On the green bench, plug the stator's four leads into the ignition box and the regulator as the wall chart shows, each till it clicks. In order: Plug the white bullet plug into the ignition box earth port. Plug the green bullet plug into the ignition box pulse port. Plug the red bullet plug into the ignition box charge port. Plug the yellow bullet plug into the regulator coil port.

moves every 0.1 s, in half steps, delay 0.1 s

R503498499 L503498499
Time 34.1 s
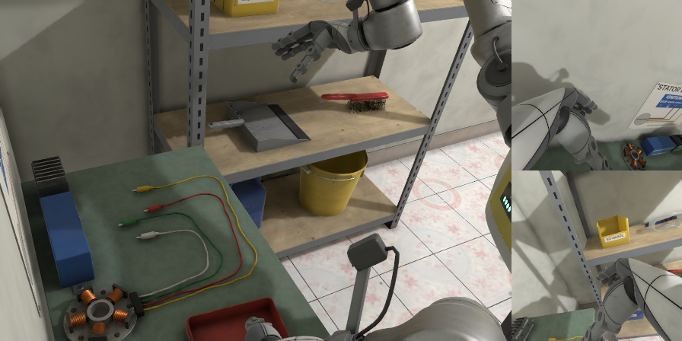C539 R531613482426565484481503598103t509490633i525612635m507613635r489613631e624561530 L500606315464566565586497551104t509510633i525388635m506387635r489387631e583638251

B499499506
B495498521
B491497538
B490496548
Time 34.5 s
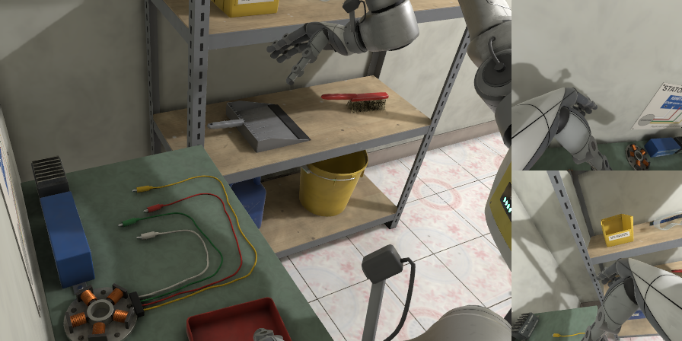C539 R527613475427565479475504597103t509490633i525612635m507613635r489613631e617561529 L506606307460567563583497556104t509510633i525388635m506387635r489387631e593638248

B490495547
B492496536
B496499518
hold
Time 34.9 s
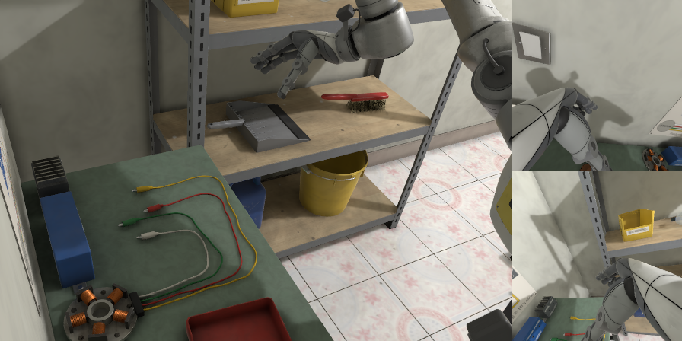C539 R522612463430565472466503594103t509490633i525612635m507613635r489613631e605561526 L519606293453566558576497564104t509510633i525388635m506387635r489387631e610638244

hold
hold
hold
hold
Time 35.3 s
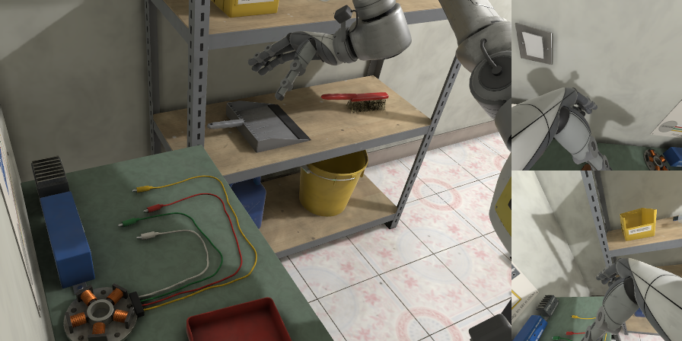C539 R522613463430565472465503594103t509490633i525612635m507613635r489613631e605561526 L518606293453566558576497564104t509510633i525388635m506387635r489387631e610638244

Ri499500500m500495500r500499500
Ri496500500m499469495r499481501
Ri494500500m499443473r499449488
Ri493500499m500446455r500435456
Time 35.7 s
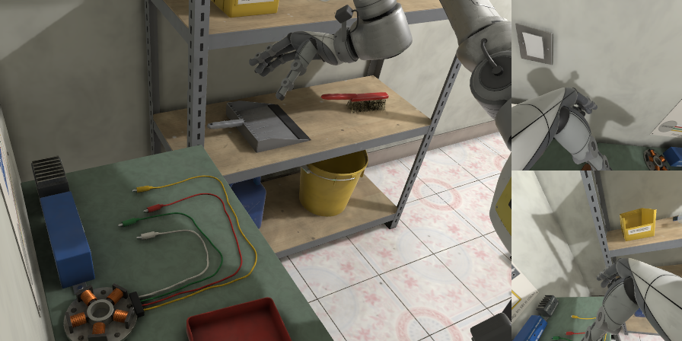C539 R522613463430565472466503594088t509490633i521612635m506578628r488588631e605561526 L518606293453566558576497564104t509510633i525388635m506387635r489387631e610638244

Rm500470454r501454447
Rm501491477r502483460
Rr501498484
Rm501499495r501499493
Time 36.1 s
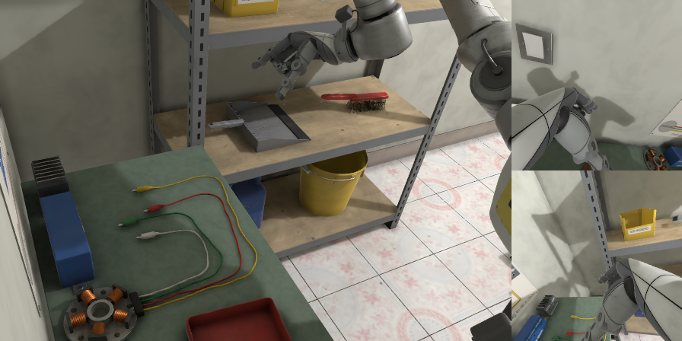C539 R522613463430565472466503594071t509490633i517608636m506547585r489542577e605561526 L518606293453566558576497564104t509510633i525388635m506387635r489387631e610638244

R501500498t501503501i500501500r500501495
R492510493501498496500t501507501i500498500m500500496
R480522485503498493500t502510501i500495500
R465542475506496491500t502510500i500491500
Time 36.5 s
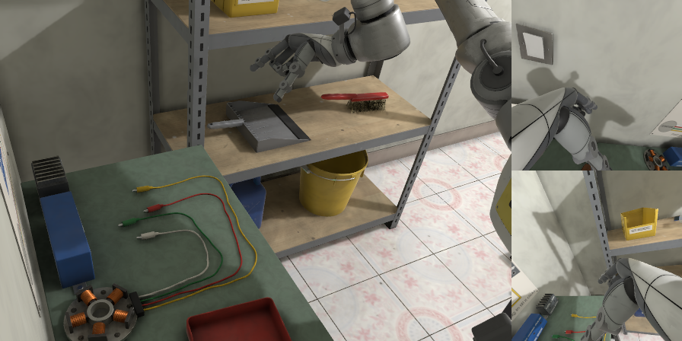C539 R520615462432568472465503594062t510497634i517605636m507547580r489543572e600567527 L519606293453566558576497564104t509510633i525388635m506387635r489387631e610638244

R453558466506496491500t502509500i500491500
R448564462506496490500t502509498i500490497
R450564463506496490500t502510494i499490493
R454566464506496490500t503510491i500490491
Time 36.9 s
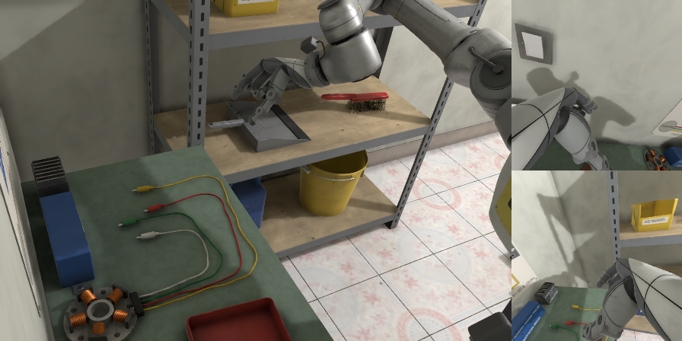C539 R509629454439574473462502592042t512510632i516591633m507547580r489543572e581588523 L518606293454567558576497564104t509510633i525388635m506387635r489387631e610638244

R454568464506494490500t502510490i500491491
R454568464506494490500t502509493i501491494
R453568466506496491500t502509497i501491497
R455570467507496492500
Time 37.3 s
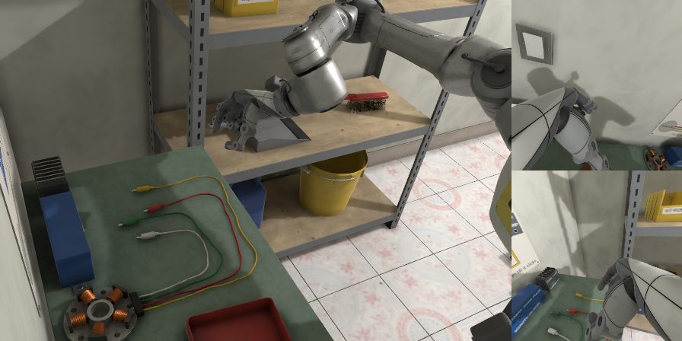C539 R498645447447580474458501591024t515522622i517578623m507547580r489543572e568602515 L518606293453567558576497565104t509510633i525388635m506387635r489387631e610638244

R457570468508496490500i500495500
R466558473506496491500t500503500i500496500
R473544481503496493500t500504500i500496500
R481530488502496494500
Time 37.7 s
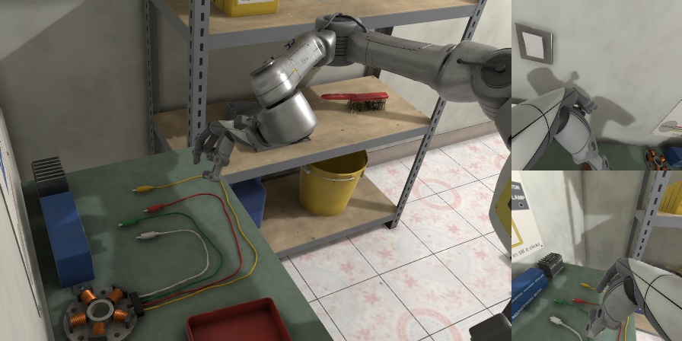C539 R490658441453585476455500589016t516527622i518573623m507547580r489543572e561611508 L518606293453566558576497564104t509510633i525388635m506387635r489387631e610638244

R487520490504498495500t500501500
R493512495t500507498i501492497m500500498r500500498
R497508497t500502500i500499500m500500501r500500499
R498504499t500505499i500496499m500500499r500500499
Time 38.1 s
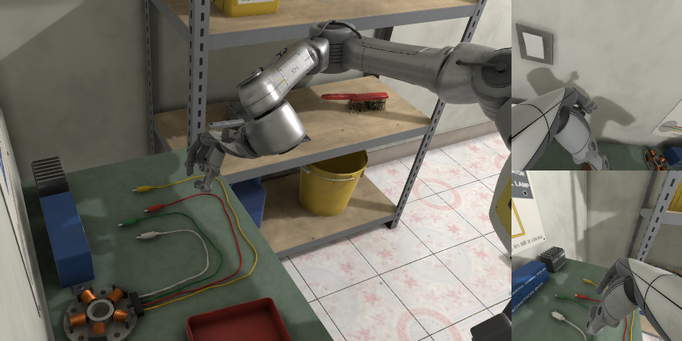C539 R488662439456587478454500589009t517532621i518568622m507547579r489543570e559614505 L518606293453566558576497564104t509510633i525388635m506387635r489387631e610638244

Rt500498501i500503502m500500501r500500501
Ri500502501
hold
hold
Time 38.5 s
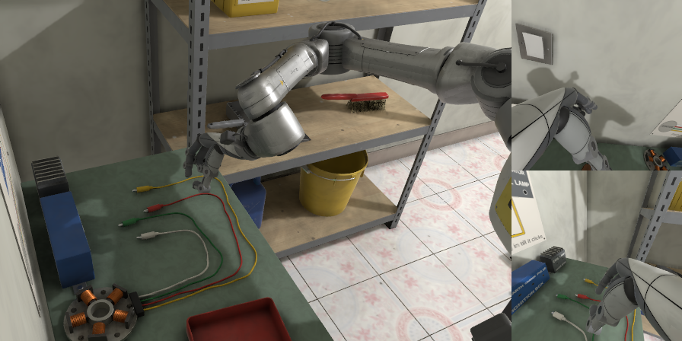C539 R488662439455587477455500589012t516530622i518571624m507547580r489543571e559614505 L518606293453566558576497564104t509510633i525388635m506387635r489387631e610638244

hold
hold
hold
R504498500
R504496500
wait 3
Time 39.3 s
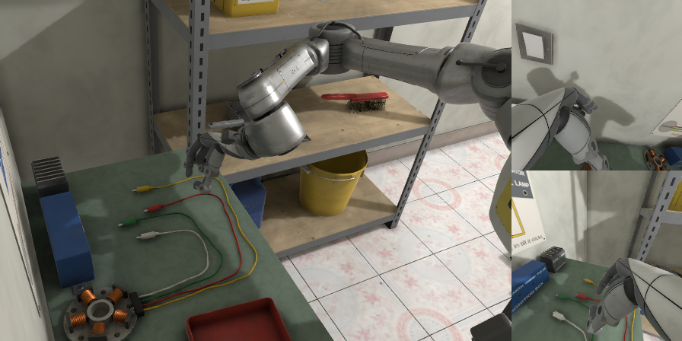C539 R488662439455587477455500589012t516530622i518571624m507547580r489543571e559614505 L518606293453566558576497564104t509510633i525388635m506387635r489387631e610638244

R484500487501500496500
R466506473502502494500
R445522461503506493500
R433540453504506491500e441510422
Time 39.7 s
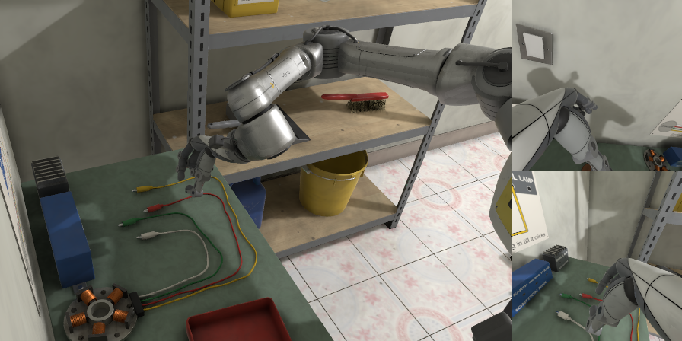C539 R481664434459589480456500590012t516530622i518571624m507547580r489543571e553616498 L518606293453566558576497565104t509510633i525388635m506387635r489387631e610638244

R438560456504506491500e447512423
R452576464506506491500e454510426
R470582477506506491500e469520438
R484576487505506493500
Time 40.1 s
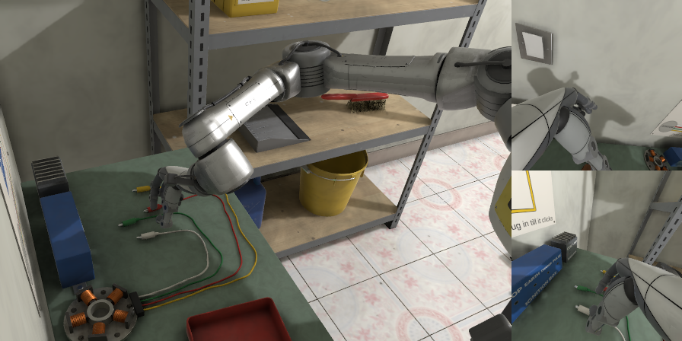C539 R470680427465592485461500592012t516530622i518571624m507547580r489543571e543619483 L518606293453566558576497564104t509510633i525388635m506387635r489387631e610638244

R493560495501504496500
R498540499
R500524500500500500500
R502514501
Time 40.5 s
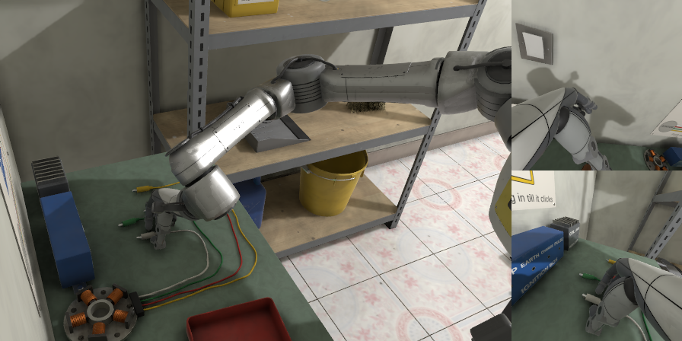C539 R469690426467593486462500593012t516530622i518571624m507547580r489543571e543623478 L518606293453566558576497564104t509510633i525388635m506387635r489387631e610638244

hold
R504504501
Ri499500500
hold
Rt500501500i499499500
Rt501504501i501496501
hold
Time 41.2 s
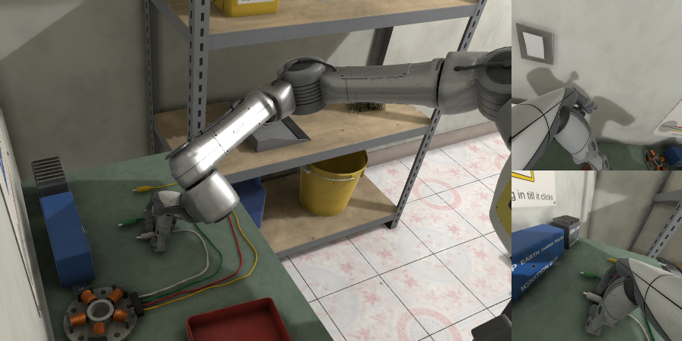C539 R469691426467593487462500593011t516531622i518570623m507547580r489543571e543624478 L518606293453566559576497564104t509510633i525388635m506387635r489387631e610638244

Rt501504500i501496500
Rt501505500i500495500
Rt501505500i500495500
hold
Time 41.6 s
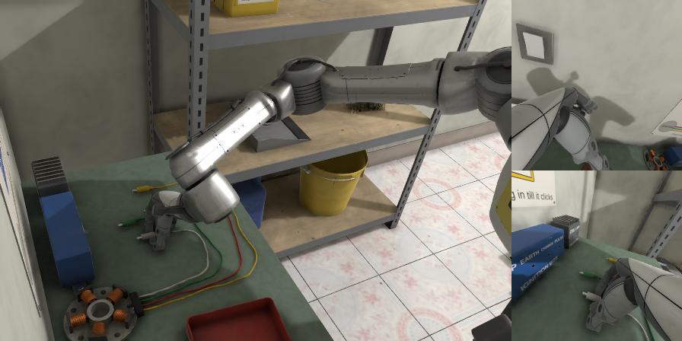C539 R469691426467593487462500593003t517537622i519565623m507547580r489543571e543624478 L518606293453566559576497564104t509510633i525388635m506387635r489387631e610638244

Rt500501500
Rt501510496i502490495m500500499r500500499
Rt502521491i504480488m500500497r500500497
R502502501t503528486i505474482m500500496
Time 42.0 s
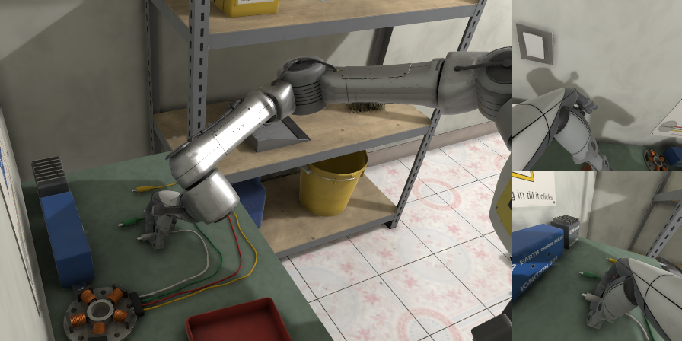C539 R469691426467593487462500593000t518539621i519562623m507547579r489543571e543624478 L518606293453566559576497564104t509510633i525388635m506387635r489387631e610638244

Rt503527487i505475484r500500497
Rt503527487m500500497r500500497
Rt503527487m500500497r500500497
Rt503527487m500500497r500500497
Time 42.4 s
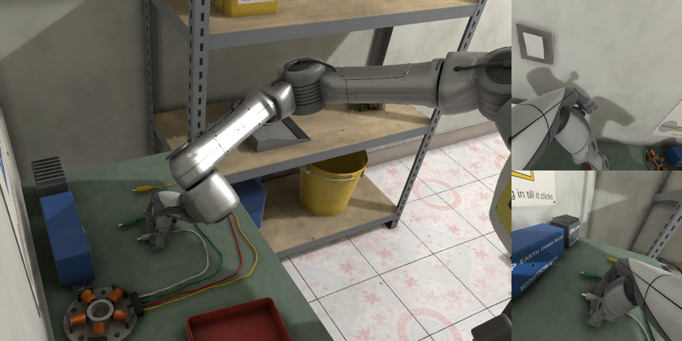C539 R469691426467593487462500593000t518541621i519561622m507547575r489543567e543624478 L518606293453566559576497564104t509510633i525388635m506387635r489387631e610638244

R502500501t503526487m500500497r500501497
R502492501t503526487m500500497r500501497
R498480499t503526487m500500497r500501497
R489464496500498500500t503525488i505477486m500500497
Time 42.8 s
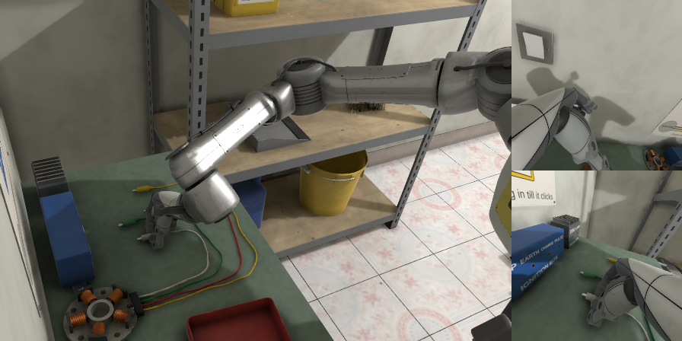C539 R469690426467593487462500593000t518541621i519561622m507547571r489544563e542623478 L518606293453566559576497564104t509510633i525388635m506387635r489387631e610638244

R480456492t502519492i504482490m500501497r500501498
R460462482500498500500t501514494i503486493m500501497r500501498
R446474474500496500500t500511496i502489495m500501498r500501498
R447486476500496500500t501513495i502487494m500501500r500502499
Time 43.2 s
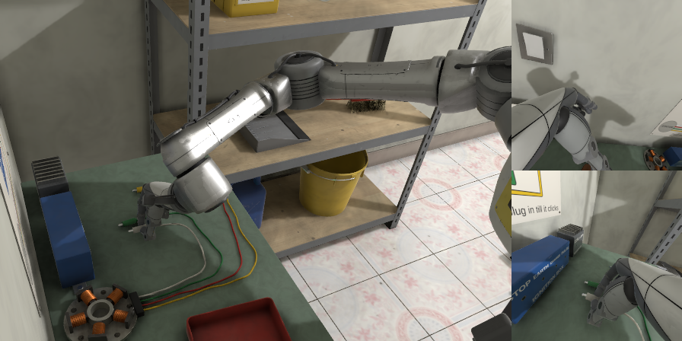C539 R462683423467593486461500592000t518540621i521562623m507548567r489546560e539619473 L518606293453566558576497564104t509510633i525388635m506387635r489387631e610638244

R460494482t501516493i501484491
R475498488499498502500t502519491i504482489
R484498491t502522490i503479487r500500501
R491498494t502521490i501480488
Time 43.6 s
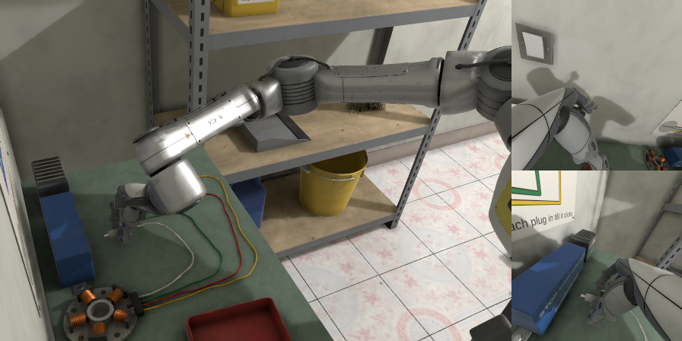C539 R453682419468594485459500591000t518541622i520561623m507549567r489547559e536618467 L518606293453566558576497564104t509510633i525388635m506387635r489387631e610638244

R495498496t501515493i503485492m500500499r500500499
R498500499t501511495i502489494r500500499
Rt501511495
R501498503t501512496i502489495m500500501r500500501
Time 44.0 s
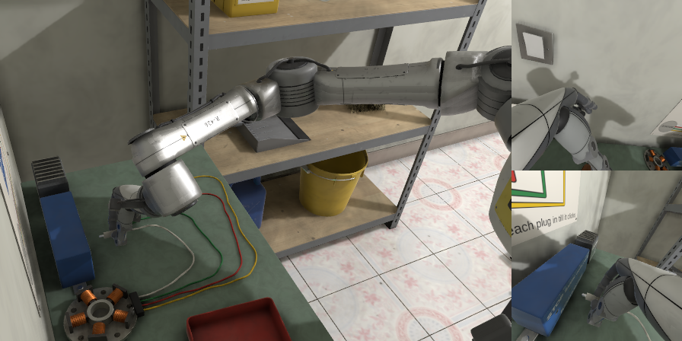C539 R452682418467593485459500591000t518540621i519561623m507549566r489547559e536618466 L518606293453566558576497564104t509510633i525388635m506387635r489387631e610638244

Rt501512496
Rt501512495
Rt501512495i502489494
R496498499t501512495
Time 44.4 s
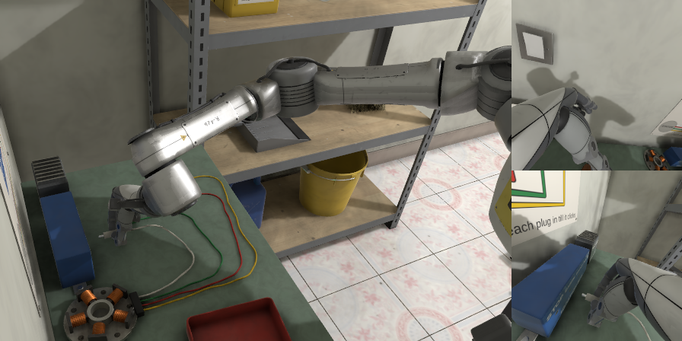C539 R452682418467593485459500591000t518540622i519562623m507549567r489547560e536618466 L518606293453566559576497564104t509510633i525388635m506387635r489387631e610638244

R487498495t501512495
R482498491t501512495
R482498491t501512495
R486498492t501512495
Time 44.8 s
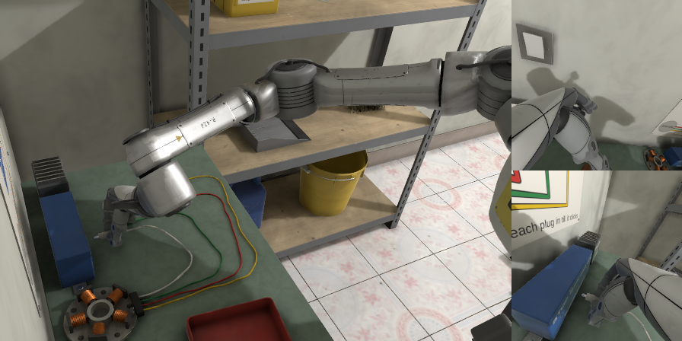C539 R449682417468593485459500591000t518540622i519561623m507549567r489547560e535618462 L518606293453566558576497564104t509510633i525388635m506387635r489387631e610638244

R491496494t501512495e491490479
R495496496t501512495e491486484
R496496500t501513494i503487493
R494498498t501512495i502489494
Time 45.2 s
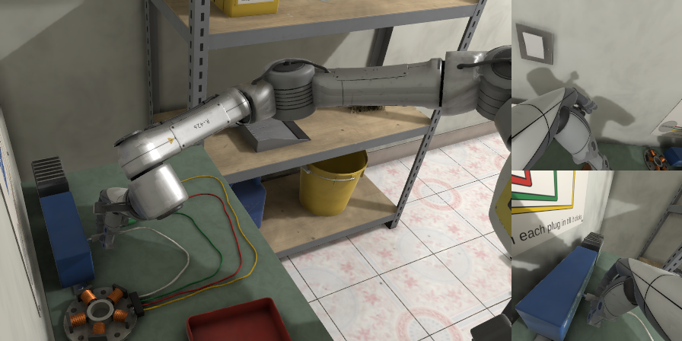C539 R446682415467593486459500591000t518540621i519561623m507549567r489547560e534616460 L518606293453566559576497564104t509510633i525388635m506387635r489387631e610638244

R495498496t501512495
R495496496t501513495i502487493
R494496498t501516493i503485491
R493498497t502519492i504482490
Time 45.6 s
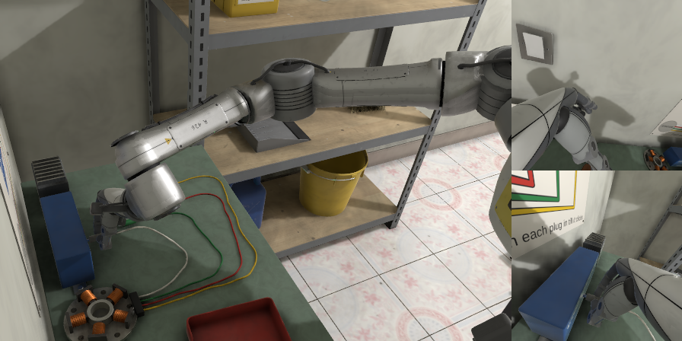C539 R445682415467593485459500591000t518540621i520561623m507549568r489547560e533616459 L518606293453566558576497564104t509510633i525388635m506387635r489387631e610638244

R493498495t502522490i504480488
R493498495t503525488i505478486
R491498494t503527486i506476484
R490498494t503527486
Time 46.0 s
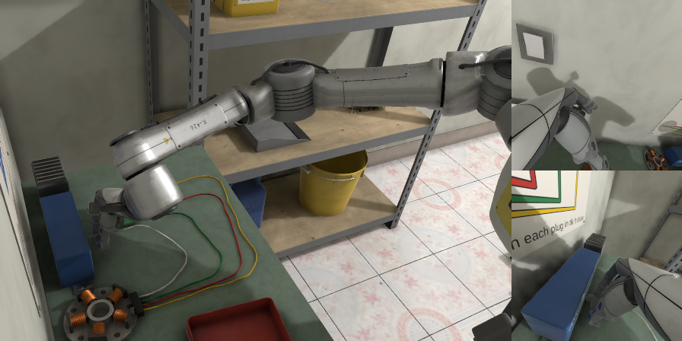C539 R445681415468593485459500591000t518540621i519561622m507549568r489547560e533616458 L519606293453566559576497564104t509510633i525388635m506387635r489387631e610638244

R490498494t503527486
R488498493t503527487
Rt503527487
R490498494t503527486
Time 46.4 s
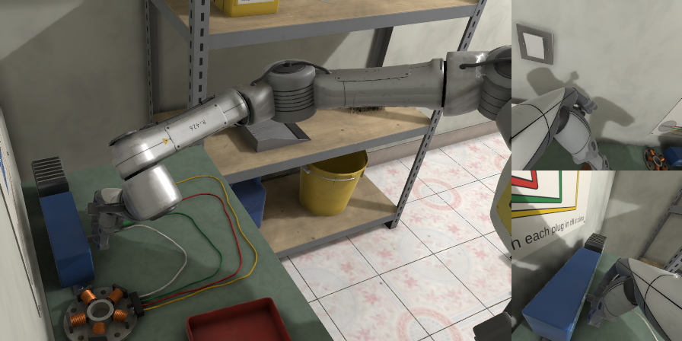C539 R444682414468594486459500591000t518540621i519561622m507549568r489547560e533616457 L519606293453566559576497564104t509510633i525388635m506387635r489387631e610638244

Rt503527486
Rt503527486
R493498495t503527486
Rt503527486
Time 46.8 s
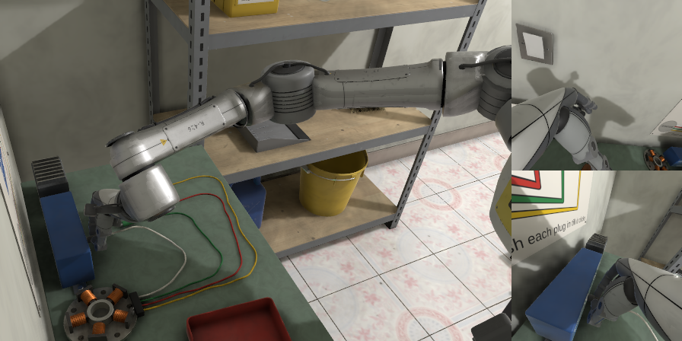C539 R443682414468593485459500591000t518540621i519561622m507549568r489547560e533616456 L518606293453566558576497564104t509510633i525388635m506387635r489387631e610638244

Rt503527486
R497496497t503527486
R502498501t503527486
R504498501t503527486
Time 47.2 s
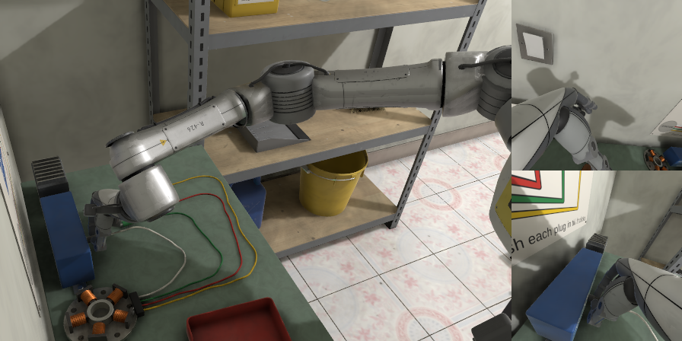C539 R443682414467593485459500591000t518540621i519561622m507549568r489547560e533616457 L518606293453566558576497564104t509510633i525388635m506387635r489387631e610638244

R506498502t503527486
R506498502t503527486
Rt503525487i505477485
Rt502520491i504482489m500500499r500500499
Rt501517492i503484491
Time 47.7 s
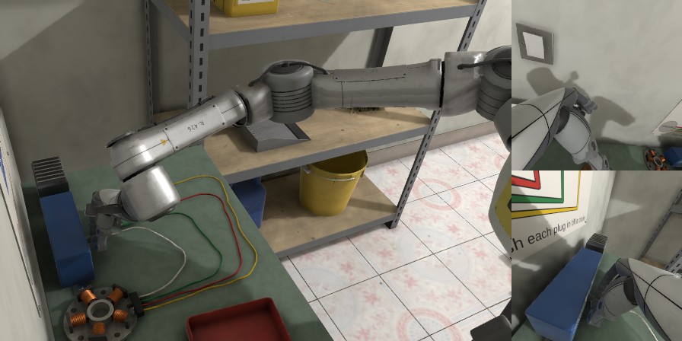C539 R444682414467593485459500591000t518540622i519561622m507549567r489547560e533616457 L518606293453566558576497564104t509510633i525388635m506387635r489387631e610638244

Rt502520491i504481489
Rt501510496i501490495
R503496499t500499500i499499500m500500501r500500501
Ri500501500
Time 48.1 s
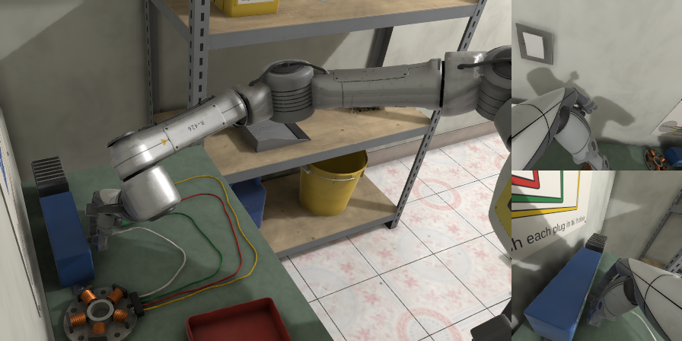C539 R444682414467593485459500591000t518540622i519561623m507549567r489547559e533615457 L518606293453566559576497564104t509510633i525388635m506387635r489387631e610638244

R502496501t500499500
R502494501i500500499
R501486503t500499500i500501500
R507478509t499495500i499505500
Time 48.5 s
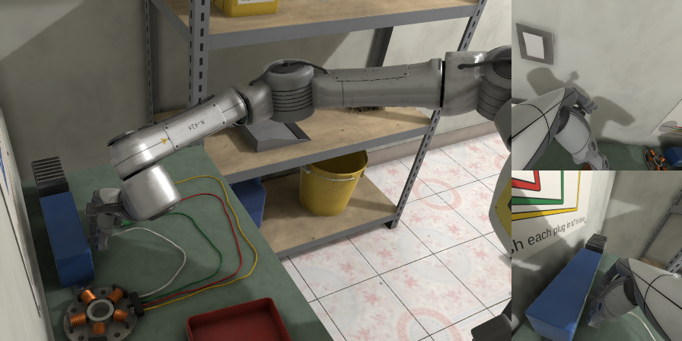C539 R444680414467593485459500591001t518539622i519563623m507549568r489547560e533615458 L518606293453566559576497564104t509510633i525388635m506387635r489387631e610638244

R517472517499498502500t499493500i499507500m500499505r500498505
R528476533499494504500t499494500i499506500m500499506r500497507
R543486549497492503500i499504501m500500506r500497507
R551500561497492503500t500498500m500500506r500499505
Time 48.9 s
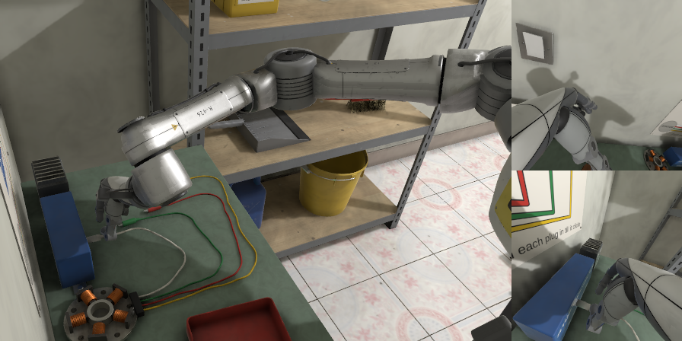C539 R450676420466592483456500590011t517532622i518570623m507548573r489544567e536612470 L518606293453566559576497564104t509510633i525388635m506387635r489387631e610638244

R553512562496490505500m500500506r500499504
R549522556496490505500m500499505
R541526547499492504500m500500502r500500502
R531524536499494502500m500500501
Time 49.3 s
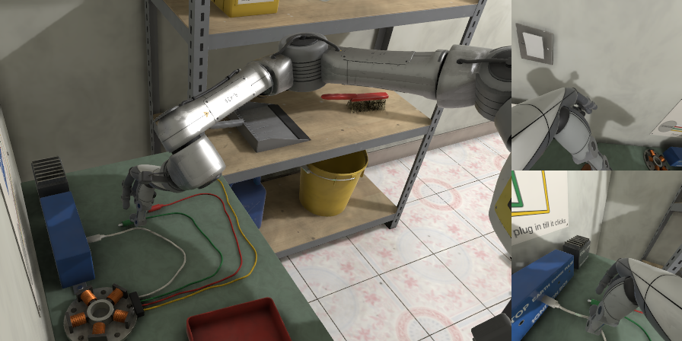C539 R459680432464591479450500586012t516531622i518571624m507547579r489543571e544613486 L518606293453566559576497564104t509510633i525388635m506387635r489387631e610638244

R521518523497494501500
R514514514497496501500
R509508510499498502500
R506504507499498502500
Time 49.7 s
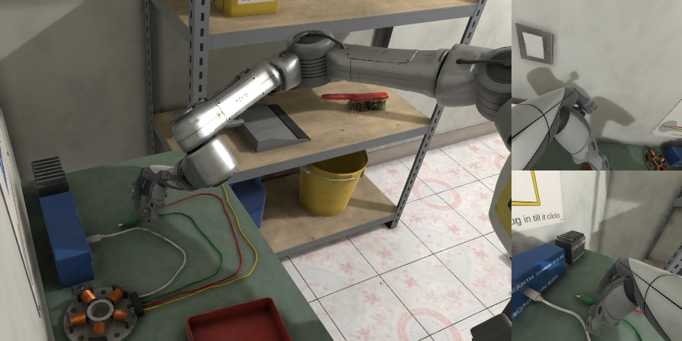C539 R462684436463590477447500585012t516531622i518571624m507547580r489544571e547614491 L518606293453566559576497564104t509510633i525388635m506387635r489387631e610638244

hold
R502498501
hold
hold
R490500498501502496500
